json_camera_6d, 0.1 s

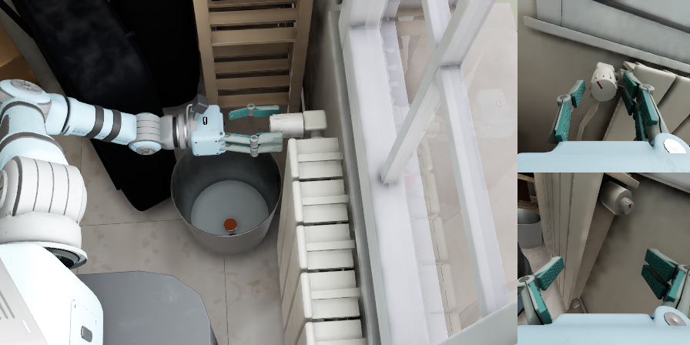R 103 713 985, 56 -61 56, 82 31 -49, 120. L 24 -85 1237, 100 -6 3, 7 80 -60, 62. Camera 1844, 0 -38 -93
{"right": {"position": [0.103, 0.713, 0.985], "rotation": [-0.120, -0.734, -0.669, 0.818, 0.309, -0.486], "gripper": 0.120}, "left": {"position": [0.024, -0.085, 1.237], "rotation": [-0.011, -0.601, -0.799, 0.068, 0.797, -0.601], "gripper": 0.062}}

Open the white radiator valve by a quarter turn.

{"right": {"position": [0.103, 0.713, 0.985], "rotation": [-0.120, -0.734, -0.669, 0.818, 0.309, -0.486], "gripper": 0.120}, "left": {"position": [0.016, -0.084, 1.237], "rotation": [-0.011, -0.602, -0.799, 0.069, 0.796, -0.601], "gripper": 0.064}}
